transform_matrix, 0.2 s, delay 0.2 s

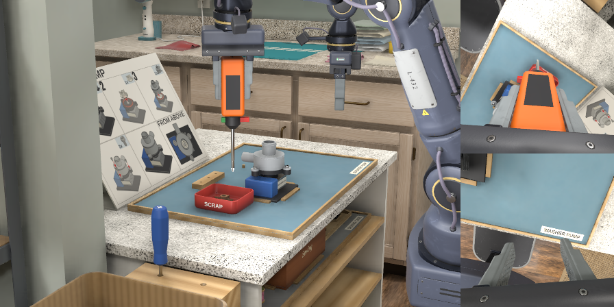R 413 -170 181, -1 0 -100, 32 -95 0, 56. L 480 232 271, 5 -9 -100, 87 49 0, 42. Base. Camera -157 1469 546, 44 -85 -27, -89 -46 -1
right matrix: 0.949 0.316 -0.007 0.413 0.316 -0.949 0.003 -0.170 -0.005 -0.005 -1.000 0.181; gripper: 0.056
left matrix: -0.490 0.870 0.051 0.480 0.866 0.492 -0.085 0.232 -0.100 0.003 -0.995 0.271; gripper: 0.042
base: 0.000 0.000 0.000

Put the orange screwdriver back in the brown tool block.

right matrix: 0.948 0.317 -0.007 0.413 0.317 -0.948 0.003 -0.170 -0.005 -0.005 -1.000 0.181
left matrix: -0.846 0.528 0.081 0.458 0.526 0.850 -0.045 0.330 -0.093 0.004 -0.996 0.273; gripper: 0.032
